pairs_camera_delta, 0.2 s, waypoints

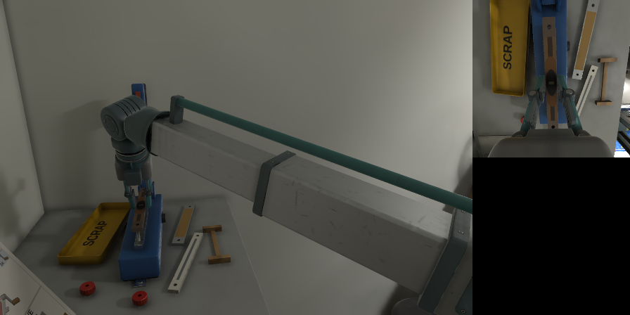R -224 101 794, -5 78 62, 98 -7 17, 21. Base. Camera 458, -1 -95 -30

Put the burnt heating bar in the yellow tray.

position x=+0 y=-16 z=-5 rotation rx=-0.1 ry=+0.2 rz=+0.2 grip=-12 | base forward=-1 left=+0 turn_left=+0.0
